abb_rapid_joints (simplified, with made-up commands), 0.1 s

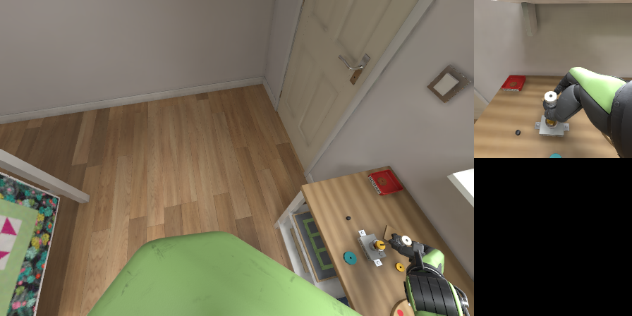R joints -24 41 119 -56 102, 424 -352 163, 47 27 -84, 50 -87 0, 19, tips 15 24 124, 15 71 126, 6 45 63, -11 43 55. Torso joints 869. Base. Camera 109 34 789, 44 26 -86, 51 -86 0
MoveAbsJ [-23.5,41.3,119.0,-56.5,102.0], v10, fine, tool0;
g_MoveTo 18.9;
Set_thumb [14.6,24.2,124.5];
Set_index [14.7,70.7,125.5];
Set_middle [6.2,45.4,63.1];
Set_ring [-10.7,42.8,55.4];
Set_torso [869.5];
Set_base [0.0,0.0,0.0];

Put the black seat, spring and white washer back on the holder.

MoveAbsJ [-23.1,40.4,117.1,-54.6,100.8], v80, fine, tool0;
g_MoveTo 3.8;
Set_thumb [15.9,38.6,121.4];
Set_index [16.6,55.9,122.3];
Set_middle [6.2,44.6,63.6];
Set_ring [-10.2,42.4,55.6];
Set_base [0.1,0.0,0.0];
